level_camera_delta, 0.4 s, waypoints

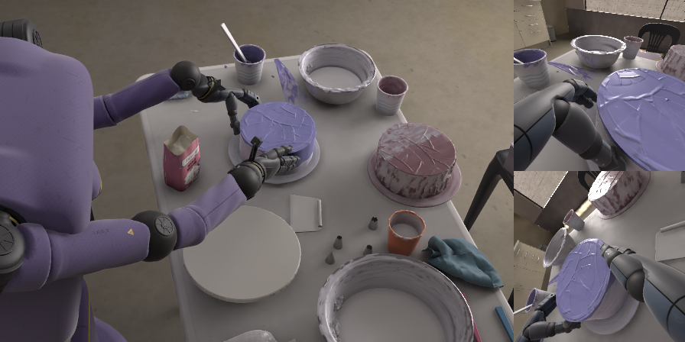R 54 1227 1244, -28 19 94, 84 53 14, 30, tips 51 88 64, 26 133 80, 7 133 80. L 25 1269 1375, 49 75 -44, -52 -15 -84, 83, tips 17 11 104, 26 -94 106, 7 -94 106. Camera 1326, 3 73 69, 100 -4 0

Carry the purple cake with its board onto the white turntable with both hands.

R493463503501498500485t500500500i500496505m500494507 L501463496500501499492t500500500i500506502m500503501
